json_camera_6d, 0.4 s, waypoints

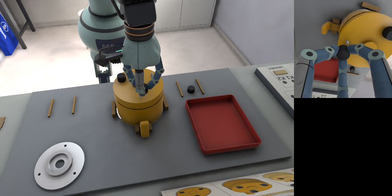R -11 -30 491, 3 67 74, 10 -74 67, 20, tips 0 -17 146, 16 9 146, -16 8 146. Base. Camera 518, -2 -67 -74
{"arm": {"position": [-0.011, -0.030, 0.491], "rotation": [-0.995, -0.052, 0.086, 0.096, -0.738, 0.668], "gripper": 0.020, "thumb": [0.000, -0.017, 0.146], "index": [0.016, 0.009, 0.146], "middle": [-0.016, 0.008, 0.146]}, "base": [0.000, 0.000, 0.000]}

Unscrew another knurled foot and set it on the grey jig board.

{"arm": {"position": [0.029, 0.011, 0.487], "rotation": [-0.628, -0.560, 0.540, 0.778, -0.482, 0.404], "gripper": 0.005, "thumb": [0.000, -0.007, 0.141], "index": [0.002, 0.001, 0.140], "middle": [-0.004, 0.001, 0.140]}, "base": [0.000, 0.000, 0.000]}
